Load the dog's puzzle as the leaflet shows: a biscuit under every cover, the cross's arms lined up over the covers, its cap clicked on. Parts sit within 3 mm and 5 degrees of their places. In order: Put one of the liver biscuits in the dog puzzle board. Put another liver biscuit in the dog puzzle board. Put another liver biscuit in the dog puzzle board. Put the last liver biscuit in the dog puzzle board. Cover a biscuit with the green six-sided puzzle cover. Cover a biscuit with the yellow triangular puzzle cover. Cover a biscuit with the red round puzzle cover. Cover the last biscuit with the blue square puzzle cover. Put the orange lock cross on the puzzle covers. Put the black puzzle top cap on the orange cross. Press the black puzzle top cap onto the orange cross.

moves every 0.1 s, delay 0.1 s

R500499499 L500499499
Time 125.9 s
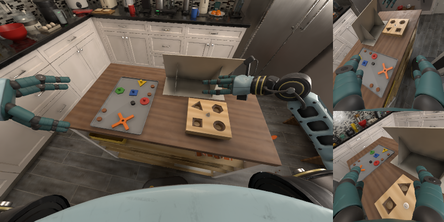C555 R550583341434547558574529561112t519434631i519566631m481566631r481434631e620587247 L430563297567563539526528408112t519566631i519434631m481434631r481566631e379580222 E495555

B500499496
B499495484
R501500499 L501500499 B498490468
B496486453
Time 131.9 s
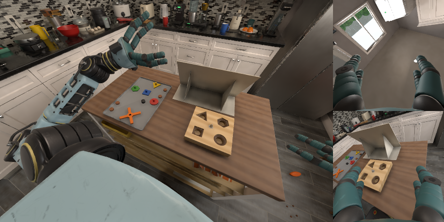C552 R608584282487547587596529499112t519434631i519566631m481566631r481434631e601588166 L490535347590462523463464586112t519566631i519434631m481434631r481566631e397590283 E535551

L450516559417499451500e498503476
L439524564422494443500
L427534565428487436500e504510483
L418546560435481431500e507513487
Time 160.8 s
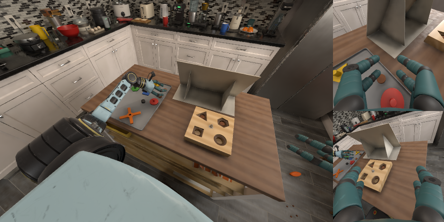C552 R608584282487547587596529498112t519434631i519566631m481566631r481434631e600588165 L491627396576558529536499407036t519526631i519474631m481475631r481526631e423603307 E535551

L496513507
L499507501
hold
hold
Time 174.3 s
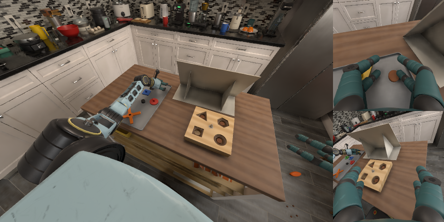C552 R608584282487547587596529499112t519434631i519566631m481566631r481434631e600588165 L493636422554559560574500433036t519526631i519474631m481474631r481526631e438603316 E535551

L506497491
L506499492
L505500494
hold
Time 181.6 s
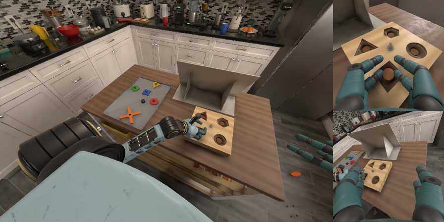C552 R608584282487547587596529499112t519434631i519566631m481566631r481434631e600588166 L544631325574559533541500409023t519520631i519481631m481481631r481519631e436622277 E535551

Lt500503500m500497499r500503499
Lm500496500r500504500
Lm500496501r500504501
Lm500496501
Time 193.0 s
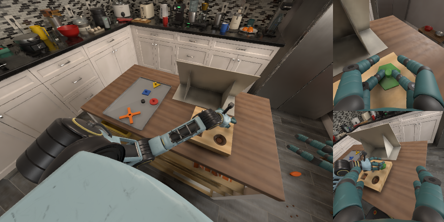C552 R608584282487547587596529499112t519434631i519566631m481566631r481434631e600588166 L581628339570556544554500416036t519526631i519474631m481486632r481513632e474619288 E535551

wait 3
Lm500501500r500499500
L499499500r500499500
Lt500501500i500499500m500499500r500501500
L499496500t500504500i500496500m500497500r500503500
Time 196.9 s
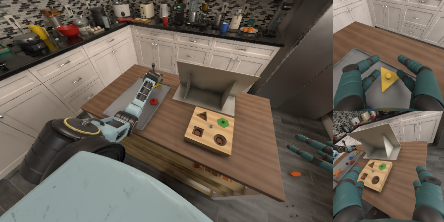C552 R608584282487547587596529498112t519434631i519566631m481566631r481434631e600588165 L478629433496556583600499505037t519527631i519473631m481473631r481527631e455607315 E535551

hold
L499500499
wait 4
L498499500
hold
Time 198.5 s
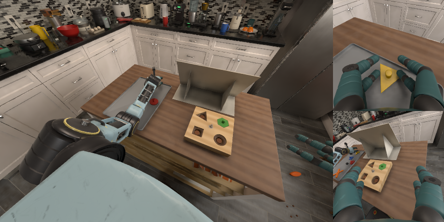C552 R608584282487547587596529499112t519434631i519566631m481566631r481434631e600588165 L478636433495556583600500506037t519527631i519473631m481473631r481527631e456607315 E535551

hold
hold
Lm500508500r500492500
Lm500509501r500491501
Lr500491500
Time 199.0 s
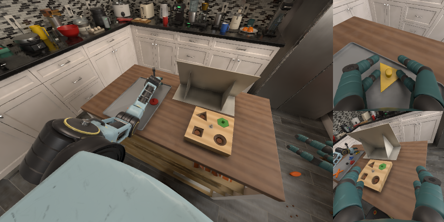C552 R608584282487547587596529499112t519434631i519566631m481566631r481434631e600588165 L478637433495556583600500506037t519527631i519473631m481476631r481524631e456607314 E535551

Lm500509500r500491500
Lm500507499r500493499
hold
Lm500504499
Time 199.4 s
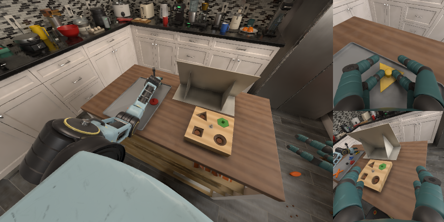C552 R608584282487547587596529499112t519434631i519566631m481566631r481434631e600588165 L478637433495556583600500506037t519527631i519473631m481485631r481515632e456607314 E535551

Lm500506499r500495499
Lm500508498r500493498
Lm500510498r500491498
Lm500511497r500490497
Lm500512496r500489496
Lm500512495r500487495
L500497499
L500488499
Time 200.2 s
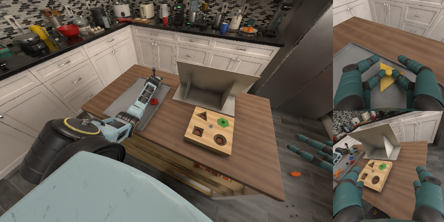C552 R608584282487547587596529499112t519434631i519566631m481566631r481434631e600588165 L478637433495556583600500506037t519527631i519473631m481487632r481514632e456607314 E535551

L501477496500501500500
L504470485500505500500
L509470470500510500500
L513477454500516500500e471519473
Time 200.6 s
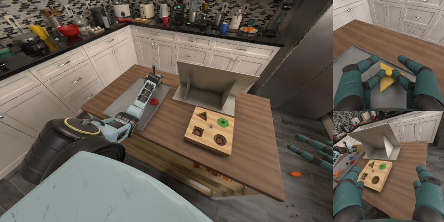C552 R608584282487547587596529499112t519434631i519566631m481566631r481434631e600588165 L479631431496556583600501504037t519527631i519473631m481487632r481514632e455608313 E535551

L517484445500519500500e466519468
L519490440500521499500e464517466
L520492440500521499500e466513467
L521492440500521499500e468508469
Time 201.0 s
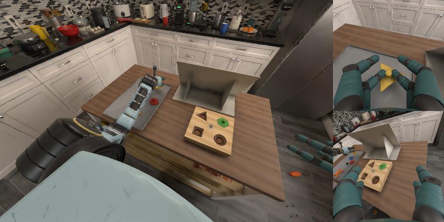C552 R608584282487547587596529499112t519434631i519566631m481566631r481434631e600588165 L485624414513556582599501484037t519527631i519473631m481487632r481514632e445615303 E535551

L523493441499522500500
L527493442499522500500
L531494444499523500500
L535495448499523499500
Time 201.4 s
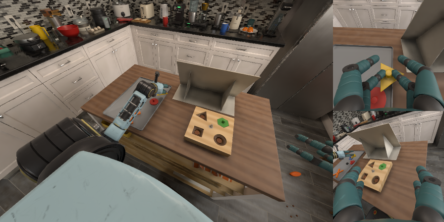C552 R608584282487547587596529499112t519434631i519566631m481566631r481434631e600588165 L493621393533556576591501460037t519527631i519473631m481487632r481514632e434617292 E535551

L539496451499523499500e485497494
L543497455500523499500
L547498458500524500500
L551499462499523500500
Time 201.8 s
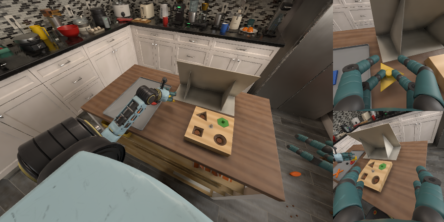C552 R608584282487547587596529499112t519434631i519566631m481566631r481434631e600588166 L507619376552556564578500437037t519527631i519473631m481487632r481514632e429616289 E535551

L554499466499523500500
L556500469499522499500
L557500472500522499500
L557501473500522499500
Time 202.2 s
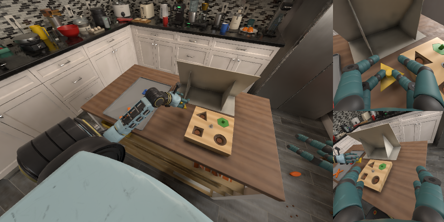C552 R608584282487547587596529498112t519434631i519566631m481566631r481434631e600588166 L526619364567556548558500419037t519527631i519473631m481487632r481514632e433616293 E535551

L557501474500522499500
L554503476500520499500
L547506479499518500500
L533511485500513500500
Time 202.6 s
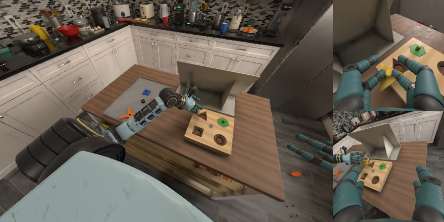C552 R608584282487547587596529498112t519434631i519566631m481566631r481434631e600588165 L547620354577556530536500407037t519527631i519473631m481487632r481514632e443616300 E535551

L518514491
L507512495500503499500
L501506498
hold
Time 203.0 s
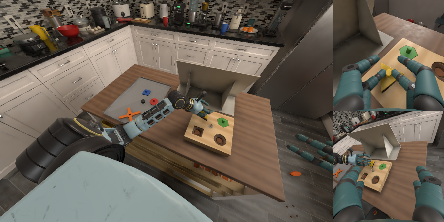C552 R608584282487547587596529499112t519434631i519566631m481566631r481434631e600588165 L556624350580556521525500403037t519527631i519473631m481487632r481514632e448616302 E535551

hold
hold
L499504499500498500500
L499509499500496500500
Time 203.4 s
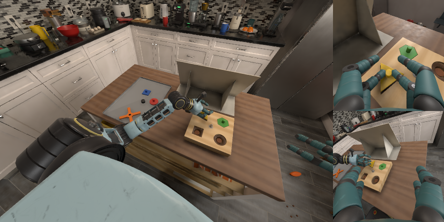C552 R608584282487547587596529499112t519434631i519566631m481566631r481434631e600588165 L556625350580556520525500403037t519527631i519473631m481487632r481514632e448616302 E535551

L499513499500496500500
L499512499
L499509500
Lm500501499r500498499
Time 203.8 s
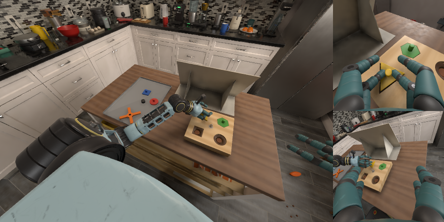C552 R608584282487547587596529499112t519434631i519566631m481566631r481434631e600588166 L556629350580556523528500404037t519527631i519473631m481487632r481514632e449617300 E535551

Lm500502498r500497498
Lm500503498r500495498
Lm500505497r500493497
Lm500504498r500494498
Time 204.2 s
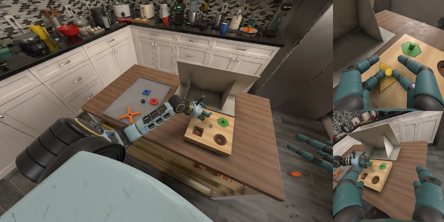C552 R608584282487547587596529499112t519434631i519566631m481566631r481434631e600588166 L556630350579556523528500404037t519527631i519473631m481486631r481514631e448617299 E535551

Lm500501500r500498500
L499499499t500501500i500499500m500499500r500502500
Lt500504500i500496500m500497500r500504500
L499497500t500503500i500497500m500496500r500505500
L499487500t500499500i500501500e499497506
L496476501500498500500t500498500i500502500m500490500r500510500
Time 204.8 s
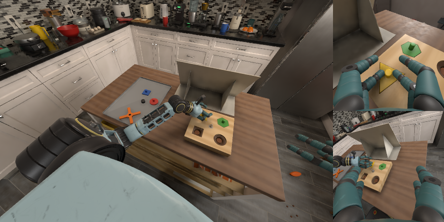C552 R608584282487547587596529499112t519434631i519566631m481566631r481434631e600588165 L556629350579556523528500404042t519529631i519471631m481483631r481518631e448617299 E535551

L483471507500494500500m500491500r500509500
L468473515500489500500m500492500
L454482522500484500500
L446490525500481500500
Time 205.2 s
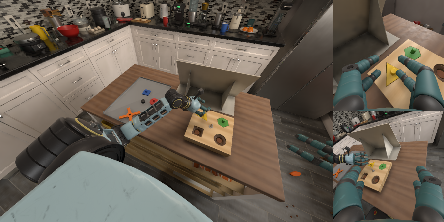C552 R608584282487547587596529499112t519434631i519566631m481566631r481434631e600588165 L549620354577556530536500407039t519527631i519473631m481474631r481526631e446616301 E535551

L443496527500479501500
L442499527500479501500
L442501527500478501500
L442503527500478501500
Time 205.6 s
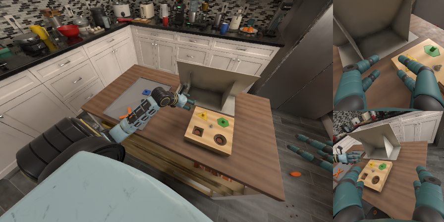C552 R608584282487547587596529499112t519434631i519566631m481566631r481434631e600588165 L530619363567557547558500418038t519527631i519473631m481473631r481527631e437617296 E535551

L442504527500478501500e482499483
L442505527500479501500
L442507527500479501500
L442509527500479501500
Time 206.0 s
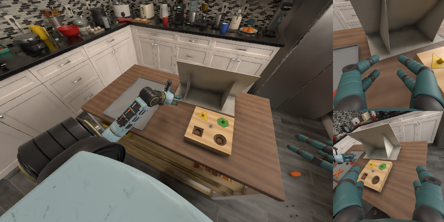C552 R608584282487547587596529499112t519434631i519566631m481566631r481434631e600588166 L509620373553557562576500435038t519527631i519473631m481473631r481527631e430616289 E535551

L443510527499478501500
L444511526499478501500e497502489
L448514524500480501500e498502491
L454515521500483501500e499502492
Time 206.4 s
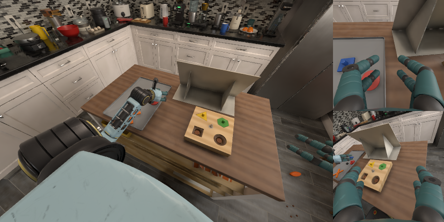C552 R608584282487547587596529499112t519434631i519566631m481566631r481434631e600588166 L490623382536558573590499456038t519527631i519473631m481473631r481527631e427617284 E535551

L467518515500488501500e502502492
L481518508500493500500e503502493
L491513503
L497507500500498500500
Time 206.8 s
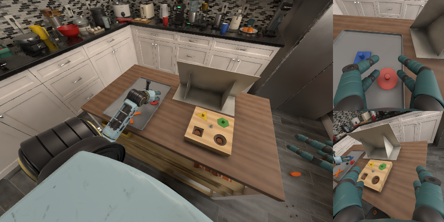C552 R608584282487547587596529499112t519434631i519566631m481566631r481434631e601588165 L479630387526559577595500468038t519527631i519473631m481473631r481527631e427617282 E535551

hold
hold
hold
L499506499
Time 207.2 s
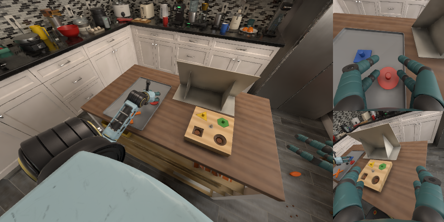C552 R608584282487547587596529499112t519434631i519566631m481566631r481434631e600588166 L479631388525559577595500469038t519527631i519473631m481473631r481527631e428618281 E535551

L499513499
L499517498500500501500
L499515499
L498509499
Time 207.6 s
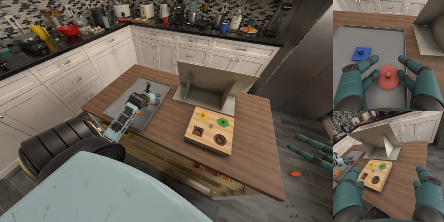C552 R608584282487547587596529499112t519434631i519566631m481566631r481434631e600588165 L479635387525559577595500469038t519527631i519473631m481473631r481527631e428618280 E535551

hold
L499501499
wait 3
Lm500508500r500492500
Lm500508501r500491501
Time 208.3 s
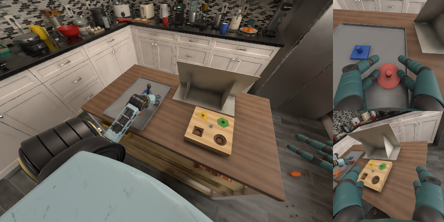C552 R608584282487547587596529499112t519434631i519566631m481566631r481434631e600588166 L478637387524559577595501469038t519527631i519473631m481473631r481527631e429619279 E535551

Lm500508501r500491500
Lm500509500r500490500
Lm500508499
hold
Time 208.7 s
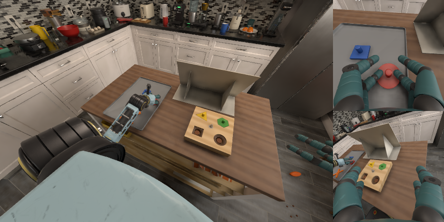C552 R608584282487547587596529499112t519434631i519566631m481566631r481434631e600588166 L478637387524559577595501469038t519527631i519473631m481481632r481518632e429619279 E535551

hold
Lm500506499r500496498
Lm500508499r500494498
Lm500510498r500492496
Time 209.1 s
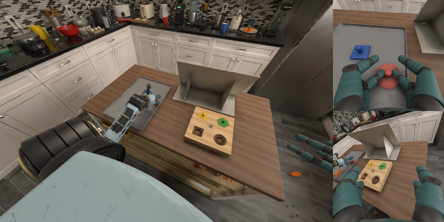C552 R608584282487547587596529499112t519434631i519566631m481566631r481434631e600588166 L478637387524559577595501469038t519527631i519473631m481485631r481514632e429619279 E535551

Lm500511498r500491496
Lm500512496r500489495
Lm500512495r500488495
L499498499
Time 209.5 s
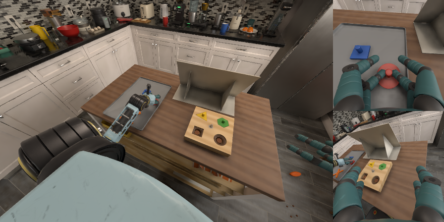C552 R608584282487547587596529499112t519434631i519566631m481566631r481434631e600588166 L478637387524559577595501469038t519527631i519473631m481487632r481515631e429619279 E535551

L500488499
L502477497500501500500
L511470490500505500500e494496507
L523470480500508500500e494497505
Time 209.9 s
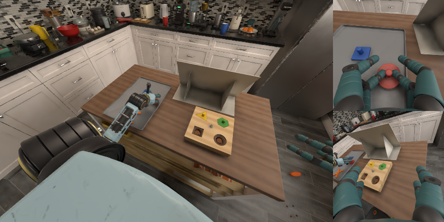C552 R608584282487547587596529499112t519434631i519566631m481566631r481434631e600588165 L479633387525559577595501469038t519527631i519473631m481487632r481514631e428618280 E535551

L535477470500512499500e495498501
L543484464500515499500e499500498
L547489461500516499500e500501498
L548491460500517500500
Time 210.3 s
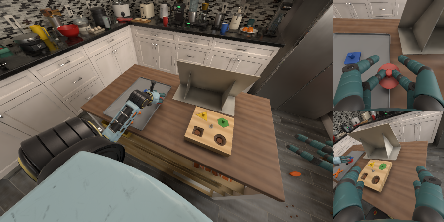C552 R608584282487547587596529499112t519434631i519566631m481566631r481434631e601588165 L489625378534559573591500458038t519527631i519473631m481487632r481514631e427618280 E535551

L548492459500517500500
L548492459500517499500
L549493459500517499500
L549493459500517499500e510502507
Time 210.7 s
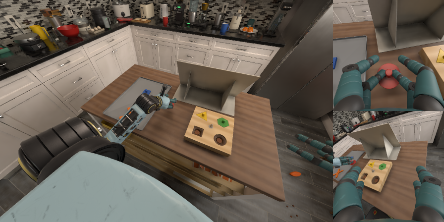C552 R608584282487547587596529499112t519434631i519566631m481566631r481434631e601588166 L507622364547559566581501441038t519527631i519473631m481487632r481514631e429618280 E535551

L549494459499518499500
L548495458499518500500
L548495458499518499500
L549496458500517499500
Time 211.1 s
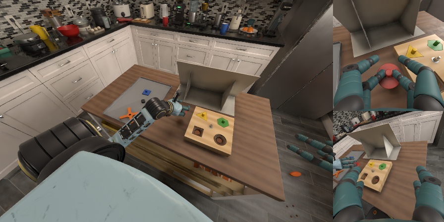C552 R608584282487547587596529498112t519434631i519566631m481566631r481434631e600588166 L524620350560559555567500426038t519527631i519473631m481487632r481514631e433620283 E535551

L549497459500517499500
L549498459500517499500e526503510
L549498459500518499500
L548499458500518499500
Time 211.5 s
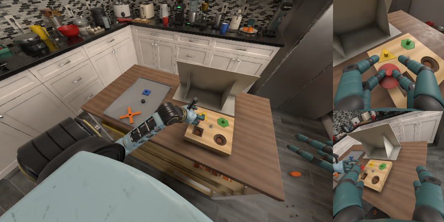C552 R608584282487547587596529498112t519434631i519566631m481566631r481434631e600588166 L542619336569559542552500414038t519527631i519473631m481487632r481514631e442621285 E535551

L548499458499518500500
L547500459499517500500
L544504462500516500500
L538509467500514499500
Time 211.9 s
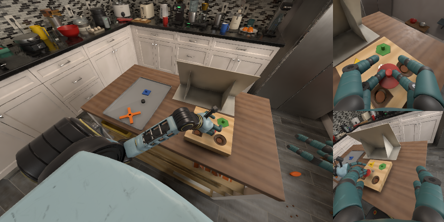C552 R608584282487547587596529498112t519434631i519566631m481566631r481434631e600588166 L559619321576559527533500406038t519527631i519473631m481487632r481514631e452622287 E535551

L525515477
L513517488499505499500
L503513495
hold
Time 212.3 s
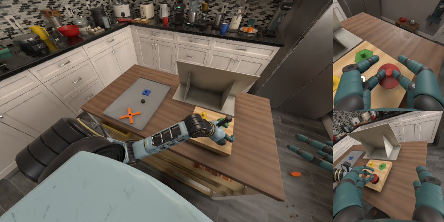C552 R608584282487547587596529499112t519434631i519566631m481566631r481434631e600588166 L570623313579559517522500402038t519527631i519473631m481487632r481514631e458622287 E535551

hold
L499500500
hold
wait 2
L498505500e497499503
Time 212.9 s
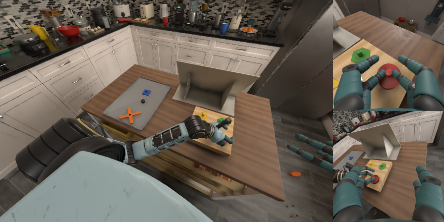C552 R608584282487547587596529499112t519434631i519566631m481566631r481434631e600588166 L570625312579559516521499402038t519527631i519473631m481487632r481514631e458622286 E535551

L498511500501500500500
L498513501
L499511500
L499507500
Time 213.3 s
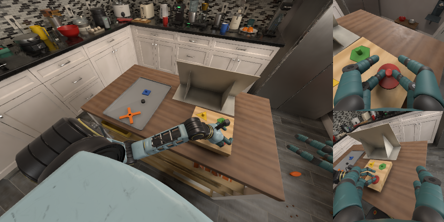C552 R608584282487547587596529499112t519434631i519566631m481566631r481434631e600588166 L570629313579559517521500402038t519527631i519473631m481487632r481514631e456622287 E535551

hold
hold
hold
Lt500495500i500505500m500502499r500499500
L499499500
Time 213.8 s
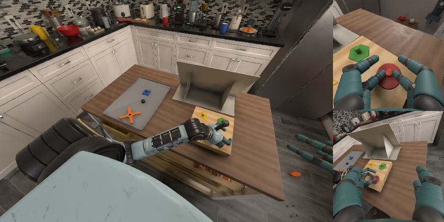C552 R608584282487547587596529499112t519434631i519566631m481566631r481434631e600588166 L570630313579559517521500402038t519527631i519473631m481487632r481514631e456622287 E535551

Lt500495500i500505500r500499500
L499496500t500497500i500503500m500492499r500506499
L498487500m500490499r500507499
L496476502500499500500m500490499r500507499
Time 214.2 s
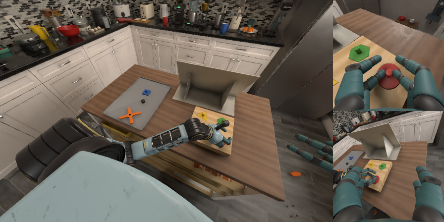C552 R608584282487547587596529499112t519434631i519566631m481566631r481434631e600588166 L570629313579559517521500402027t519522631i519478631m481484631r481518631e456622287 E535551

L485471512500494500500m500496500r500503500
L472474524500489500500
L460483535500484500500m500501500r500499500
L454491541500482499500m500501500
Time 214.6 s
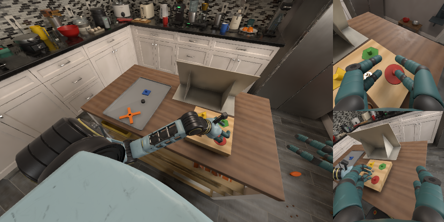C552 R608584282487547587596529499112t519434631i519566631m481566631r481434631e600588166 L564620318577559523528500404026t519521631i519479631m481478631r481522631e456622287 E535551

L452497544500480500500m500501500e473500496
L452499544500480500500e474499496
L452499544501480501500e476498496
L451499544501480500500e479498495
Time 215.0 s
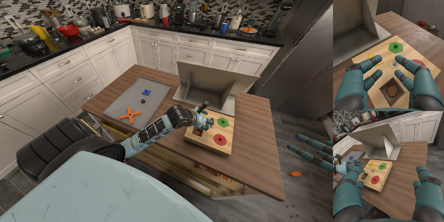C552 R608584282487547587596529499112t519434631i519566631m481566631r481434631e600588166 L548619333571559540549499413026t519521631i519479631m481479631r481522631e447622286 E535551

L451500544501480500500e481498494
L450501545500479500500e484498494
L451501544500479501500e488498495
L451501544500479501500e490498497
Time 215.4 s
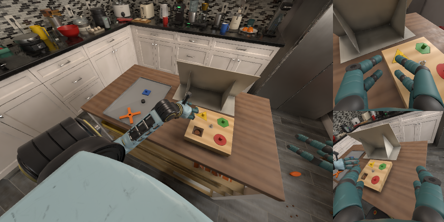C552 R608584282487547587596529499112t519434631i519566631m481566631r481434631e600588166 L531619349560558555568499427026t519521631i519479631m481479631r481522631e440621284 E535551

L451502544501479501500e492499498
L451502544501480500500
L451503544501480500500
L451504544500479500500
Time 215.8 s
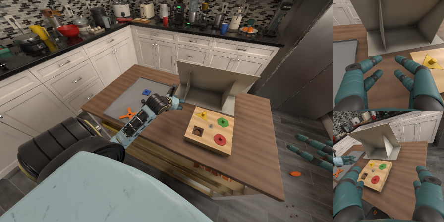C552 R608584282487547587596529499112t519434631i519566631m481566631r481434631e600588166 L514619364545559568584499445026t519521631i519479631m481479631r481522631e437621283 E535551

L451505544500479501500e501499506
L451505544500479501500e502498508
L451506544500480501500e502498510
L451506543500480500500e505498512
